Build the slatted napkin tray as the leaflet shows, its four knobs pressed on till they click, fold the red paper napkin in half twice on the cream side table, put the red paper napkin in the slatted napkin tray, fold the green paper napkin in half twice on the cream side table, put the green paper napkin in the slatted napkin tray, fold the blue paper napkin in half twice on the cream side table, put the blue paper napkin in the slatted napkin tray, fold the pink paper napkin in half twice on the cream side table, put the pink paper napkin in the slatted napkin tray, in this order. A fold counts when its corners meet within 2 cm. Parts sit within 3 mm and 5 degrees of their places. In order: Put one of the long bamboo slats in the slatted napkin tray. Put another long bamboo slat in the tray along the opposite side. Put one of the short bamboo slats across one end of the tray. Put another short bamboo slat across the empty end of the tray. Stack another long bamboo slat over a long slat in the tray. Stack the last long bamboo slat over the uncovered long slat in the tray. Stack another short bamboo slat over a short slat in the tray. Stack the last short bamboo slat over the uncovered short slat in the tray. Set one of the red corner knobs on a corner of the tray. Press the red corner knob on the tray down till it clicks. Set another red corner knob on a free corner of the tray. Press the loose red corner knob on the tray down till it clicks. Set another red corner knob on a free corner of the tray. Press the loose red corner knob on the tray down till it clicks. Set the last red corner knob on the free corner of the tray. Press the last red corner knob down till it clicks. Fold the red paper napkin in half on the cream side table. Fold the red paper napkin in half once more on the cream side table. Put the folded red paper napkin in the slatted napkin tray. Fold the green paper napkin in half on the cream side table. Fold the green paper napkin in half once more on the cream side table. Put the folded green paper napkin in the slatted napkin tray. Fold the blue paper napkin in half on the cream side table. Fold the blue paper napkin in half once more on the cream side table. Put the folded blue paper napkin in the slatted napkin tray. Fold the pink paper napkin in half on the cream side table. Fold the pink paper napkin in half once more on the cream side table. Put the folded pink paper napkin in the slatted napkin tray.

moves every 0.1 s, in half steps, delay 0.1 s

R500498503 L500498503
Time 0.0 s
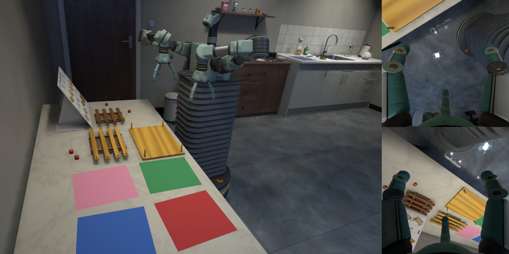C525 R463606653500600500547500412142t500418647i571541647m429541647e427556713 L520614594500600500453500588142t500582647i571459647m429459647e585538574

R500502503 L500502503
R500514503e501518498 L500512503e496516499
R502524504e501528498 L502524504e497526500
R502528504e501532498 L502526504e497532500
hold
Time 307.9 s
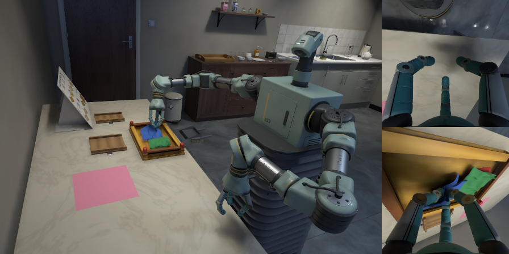C525 R464658580502590456503455411000t500490648i505504648m494505649e532597622 L548656423500600499585499448050t500533646i528484647m471484646e595603372

R506526539514502501500
R503514522
hold
hold
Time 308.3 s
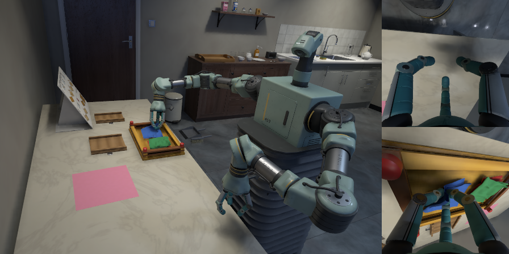C525 R464662585501592461502461408000t500490648i505504648m494505649e532597622 L548656423500600499585499448050t500533646i528484647m471484646e595603372

R503496500
hold
hold
hold
R504496498
hold
hold
R504496498
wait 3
R503492500t500510495m511492493
R503490500t500506497i496496496m506495495
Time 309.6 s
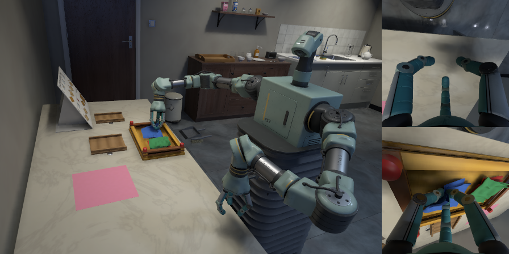C525 R464662585501592461502461408000t500490648i505504648m494505649e533597622 L548656423500600499585499448050t500533646i528484647m471484646e595603372

R503488500t500497498i505502498m496501497
R503486502t500491498i511505499m489505498
R508486516t500489499i512506500m488505499
R515480531t500492500i509505501m491505500
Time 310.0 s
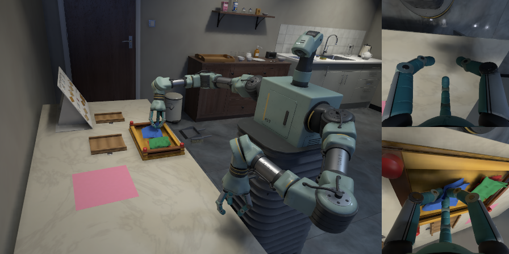C525 R465660586501592461502461408020t500481646i515509647m485509647e533596622 L548656423500600499585499448050t500533646i528484647m471484646e595603372

R519462539t500497500i504502500m496502500
R517442537
R514428528
R509430514t500496500i504502500m496502500
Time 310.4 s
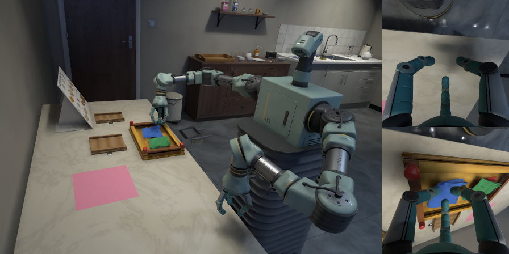C525 R467653592501592461502461408024t500480646i517510646m483510646e536592626 L548656423500600499585499448050t500533646i528484647m471484646e595603372

R502452484502500501500t500487500i511506500m489507500
R493478452504500501500t500488500
R483500408506500502500
R474510374509502504500
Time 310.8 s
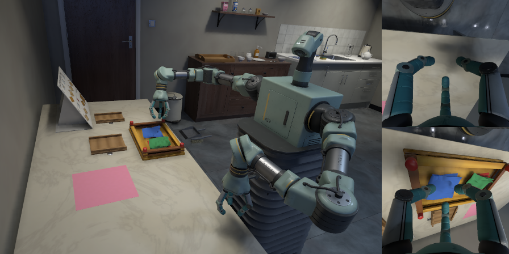C525 R466648586500593463502463407047t500468646i527515646m473516646e535592624 L548656423500600499585499448050t500533646i528484647m471484646e596603372

R469514347511504506500
R466516333512504507500e424546421
R466516331514504505500
R466516331514504505500
